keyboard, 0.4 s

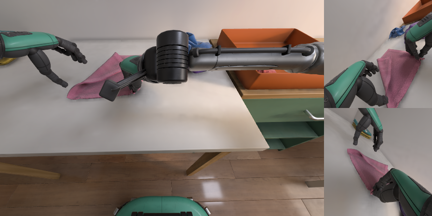R -92 261 278, -16 96 22, -62 -27 74, 0, tips 15 40 125, 22 51 126, 5 52 126, -12 51 120, -28 49 109. L -263 209 290, 9 97 22, -33 24 -91, 76, tips 15 -2 124, 21 -92 125, 4 -93 126, -12 -91 122, -28 -94 108. Base. Head 0 32. Camera 1087, 0 80 59, 100 0 0

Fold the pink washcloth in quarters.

L> d22 f1 w17 i6 q4 l2 z4 little 1 -1 -1
